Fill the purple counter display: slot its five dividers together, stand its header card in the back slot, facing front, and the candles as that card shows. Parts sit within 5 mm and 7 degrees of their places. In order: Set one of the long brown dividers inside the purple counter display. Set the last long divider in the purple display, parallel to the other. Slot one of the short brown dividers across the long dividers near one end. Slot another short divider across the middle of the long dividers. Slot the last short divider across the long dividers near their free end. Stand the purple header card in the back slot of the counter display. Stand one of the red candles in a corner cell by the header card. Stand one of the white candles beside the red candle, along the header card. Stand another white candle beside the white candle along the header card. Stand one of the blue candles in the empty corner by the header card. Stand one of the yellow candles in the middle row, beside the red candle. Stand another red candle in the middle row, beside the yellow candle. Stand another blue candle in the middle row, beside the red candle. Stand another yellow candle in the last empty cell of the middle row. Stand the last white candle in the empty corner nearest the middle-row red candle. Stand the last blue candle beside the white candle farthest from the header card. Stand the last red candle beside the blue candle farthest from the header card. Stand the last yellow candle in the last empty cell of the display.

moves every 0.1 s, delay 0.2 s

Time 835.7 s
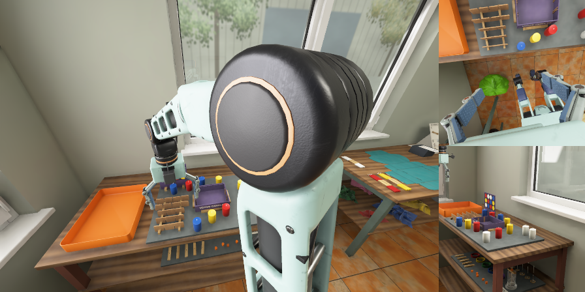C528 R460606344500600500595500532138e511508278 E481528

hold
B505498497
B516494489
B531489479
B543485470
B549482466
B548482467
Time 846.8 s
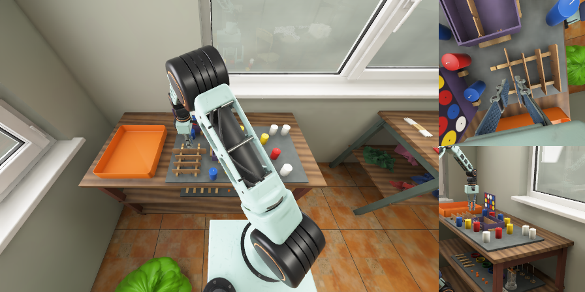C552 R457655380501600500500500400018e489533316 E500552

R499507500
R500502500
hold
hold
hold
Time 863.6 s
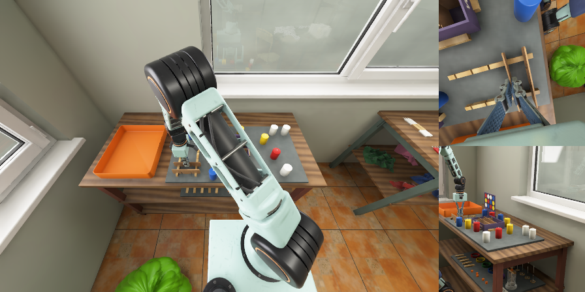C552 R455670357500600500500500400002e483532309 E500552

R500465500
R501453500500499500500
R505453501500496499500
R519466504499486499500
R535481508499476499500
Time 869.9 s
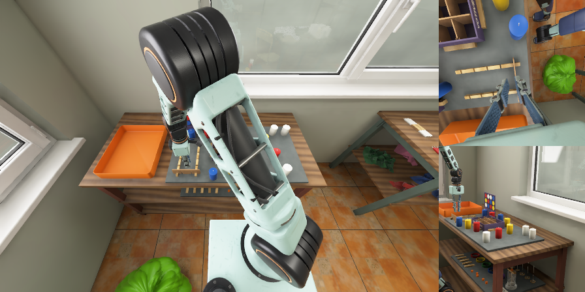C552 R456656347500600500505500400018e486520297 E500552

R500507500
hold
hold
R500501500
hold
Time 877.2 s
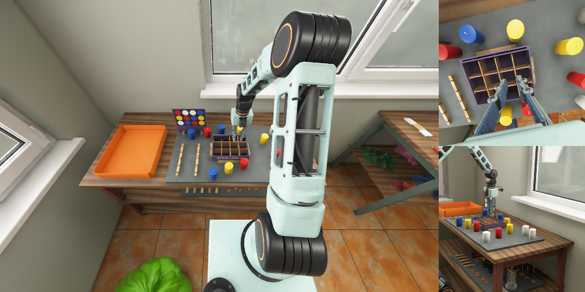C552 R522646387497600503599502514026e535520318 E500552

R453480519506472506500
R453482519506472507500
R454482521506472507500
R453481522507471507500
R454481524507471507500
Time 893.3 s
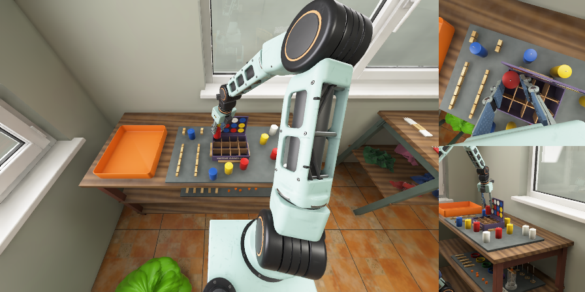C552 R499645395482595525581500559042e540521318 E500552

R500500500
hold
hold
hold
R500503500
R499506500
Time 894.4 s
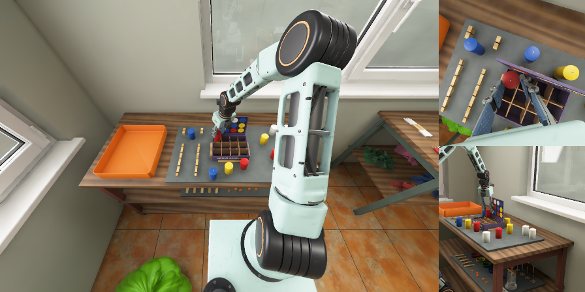C552 R498653396482595525581499559042e539524322 E500552

R500516500
R500509500
hold
hold
R500501500500500500510
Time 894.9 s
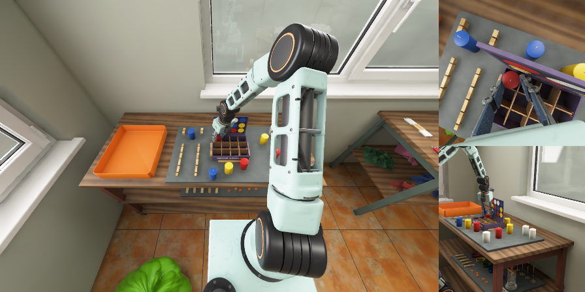C552 R498660396482595526581499559042e537528326 E500552

R500501500500500500507
R500501500
hold
R502490499
R505474499
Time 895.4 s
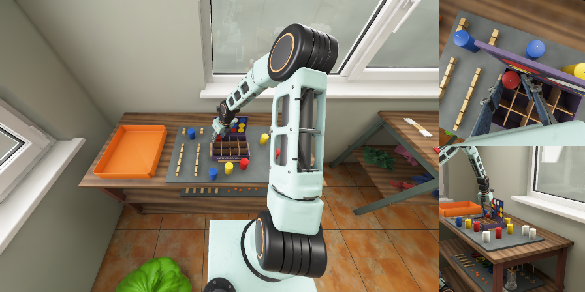C552 R498660395482595526581499559050e537528326 E500552

R517470496
R535481490
R548492488499500500505
R551498490
R553499495e540502487
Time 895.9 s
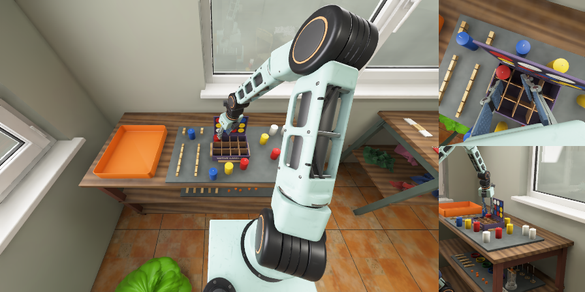C552 R512650392483595526581499559052e547521317 E500552

R554500500e540505489
R553500506
R551499512
R550499516
R550500518
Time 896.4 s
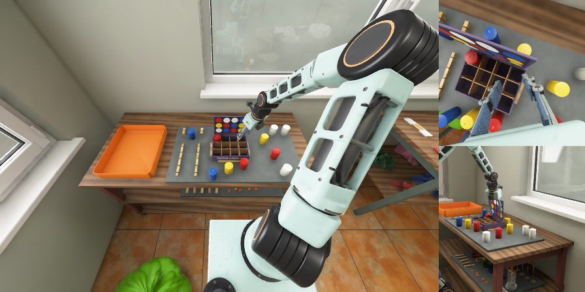C552 R538649392482595525581499559055e564522312 E500552

R550500519
R549499519
R550499519501500500500
R550500519
R551500519
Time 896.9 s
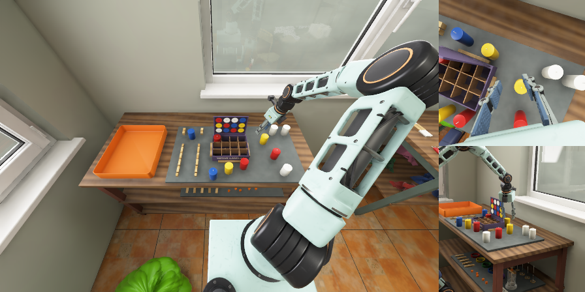C552 R568649402482595525581500559055e581534312 E500552

R549499519
R550499519
R550499520
R547500519
R541500517
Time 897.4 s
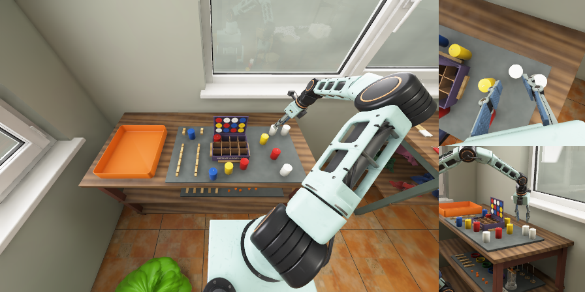C552 R596648412482595525581500559055e590549316 E500552

R530504512
R516510506
R506511503
R502506502
hold
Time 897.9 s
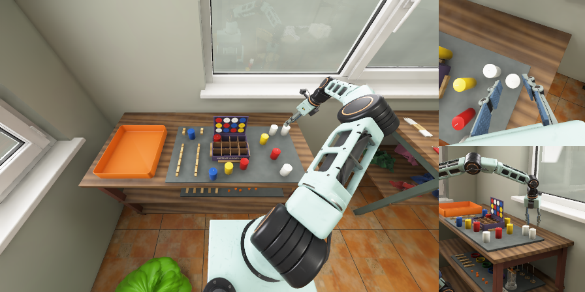C552 R610651417482595525581500559055e592561321 E500552

R500500500
hold
hold
R501506496
R502512493
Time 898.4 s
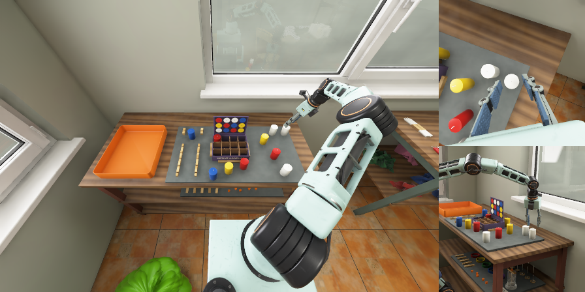C552 R610652417482595525581499559055e592562321 E500552

R502514495
R500513499
R500512500
R500511500500500500484
R500509500
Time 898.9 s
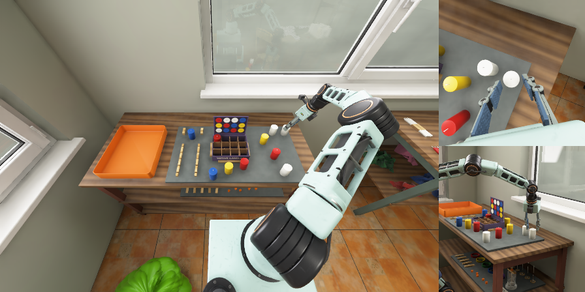C552 R611659416482595525581500559055e593564320 E500552

R500505500
R500502500
hold
hold
R500483500
R499464500
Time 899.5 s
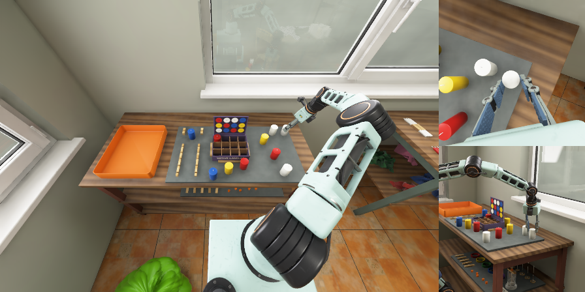C552 R611661416482595526581499559043e594565321 E500552

R492451497e496470490
R481453492e496464485
R468465486
R456481482
R450493480
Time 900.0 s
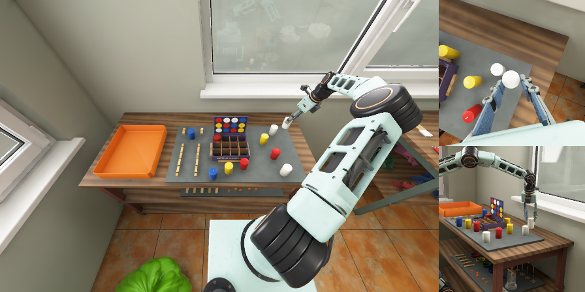C552 R602640413483595526581499559042e591548314 E500552

R449497479
R448499479
R449500479
R449500479
R449499479
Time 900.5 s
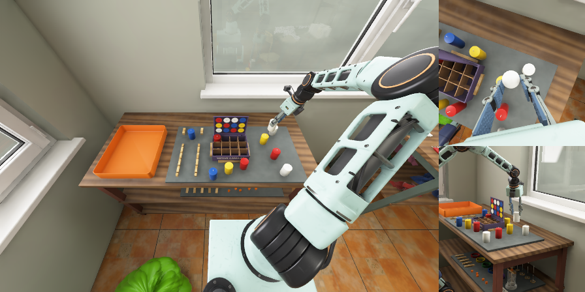C552 R575638402483595526581499559042e582530307 E500552

R449499480
R448500480
R447500483
R447499488
R445500495e475493507
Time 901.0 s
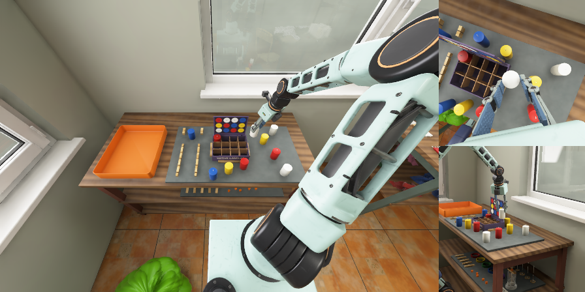C552 R549638392483595526581499559042e571520304 E500552

R446500501e475498512
R447500508e474501516
R452501512
R465506511500500500500
R478512507
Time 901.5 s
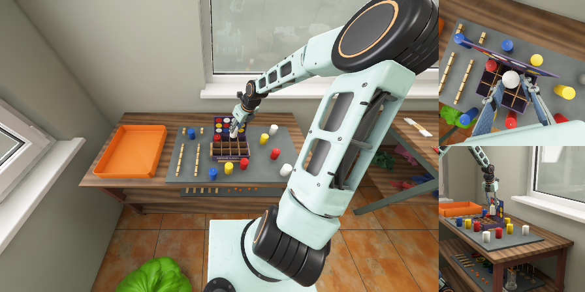C552 R517638393483595525581499559042e554518311 E500552

R490516503
R498516501
R500511500
R500504500
hold
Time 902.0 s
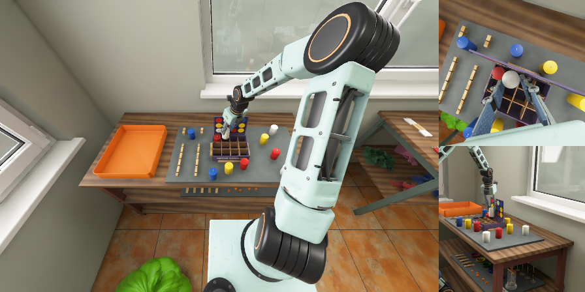C552 R511645395482595525581499559042e550521316 E500552

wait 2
R501504500
R501508499
R500512499
R500514499
R500520500
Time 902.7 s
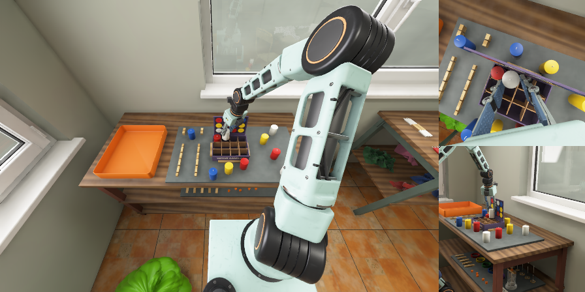C552 R511647395482595525581499559042e550522318 E500552

R500524500
R500522500
R500516500
R500508500
hold
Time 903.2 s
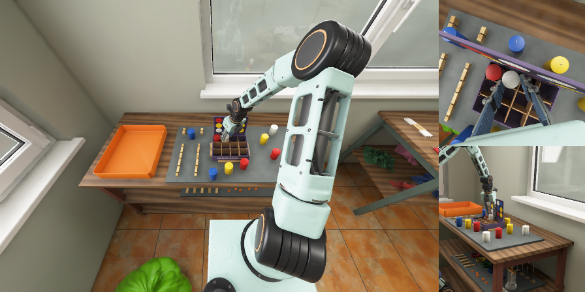C552 R511658395482595525581500559042e548527323 E500552

hold
R500502500499500500510
R500502500499500500507
hold
hold
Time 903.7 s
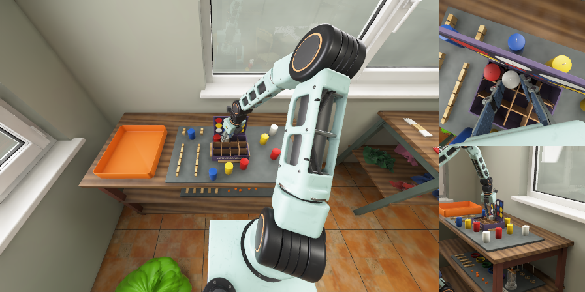C552 R511660395482595525581500559045e549529325 E500552

R502490499
R506473498
R518469493
R537480488
R550494489500500500505
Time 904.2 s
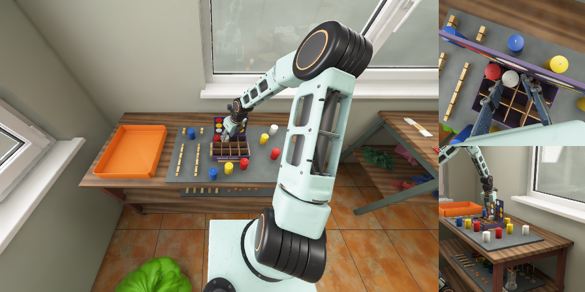C552 R513653395482595525581500559050e552523319 E500552

R555498496
R553499506
R554499516
R551499521
R550499525
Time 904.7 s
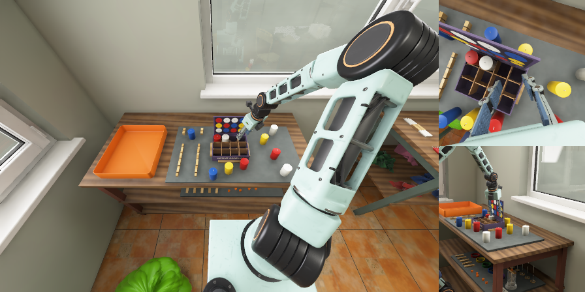C552 R540650393482595525581499559055e569525312 E500552

R549499526
R549499526e525526505
R549499527e523528506
R550499527e518528508
R546499525e513527510
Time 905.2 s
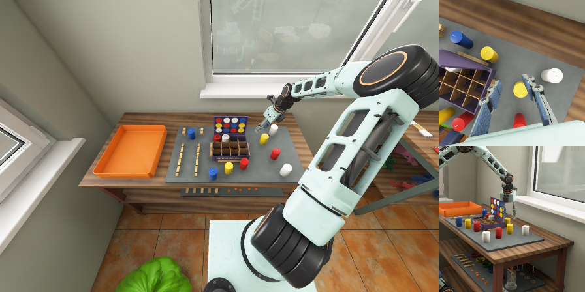C552 R568649406482595525581500559055e583539314 E500552

R542500523e509527511
R532504517
R516511509
R506511504
R502507502
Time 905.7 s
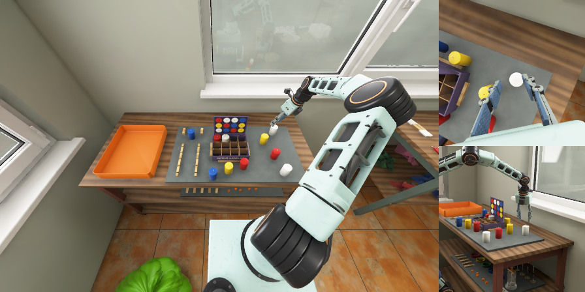C552 R589649416482595525581500559055e588551319 E500552

hold
hold
hold
hold
R501505497
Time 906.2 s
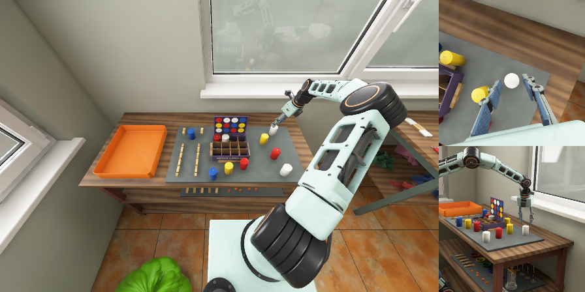C552 R591652418482595525581500559055e588553320 E500552

R502510495
R501512496
R500513499
R500513500
R500512500500500500484
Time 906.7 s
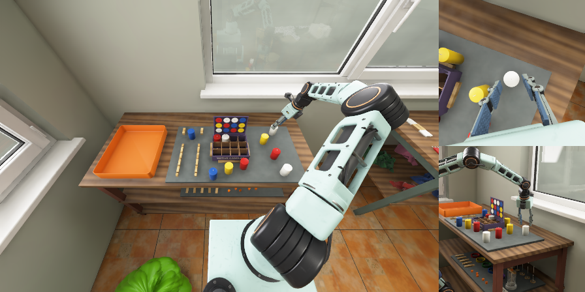C552 R591656416482595525581499559055e589555320 E500552

R500508500
R500505500
hold
hold
hold
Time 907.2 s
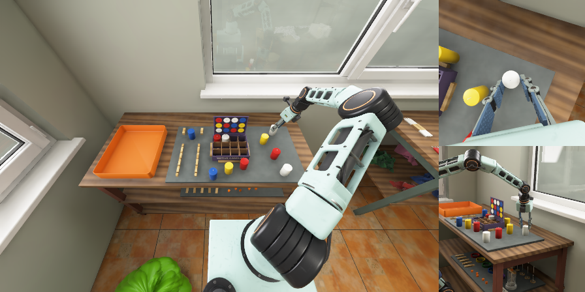C552 R591661417482595525581499559042e590557321 E500552

hold
R500483500
R499465499
R493452496
R484454491
R472465483
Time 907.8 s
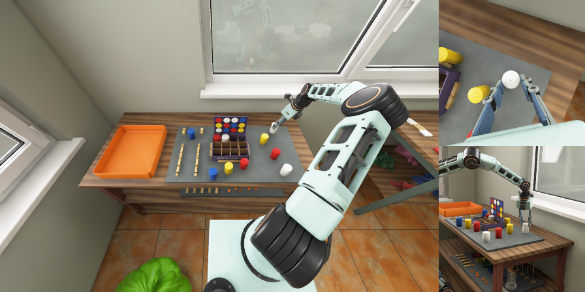C552 R591651416483595525581499559042e588549318 E500552

R462479477
R457491474
R455497472
R454500472e487477486
R454500473e485479488
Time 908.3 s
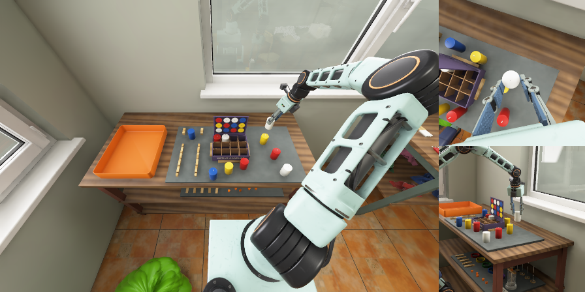C552 R572638405483595526581499559042e580530308 E500552

R455500474
R454499476
R451499484
R450500493
R452501504
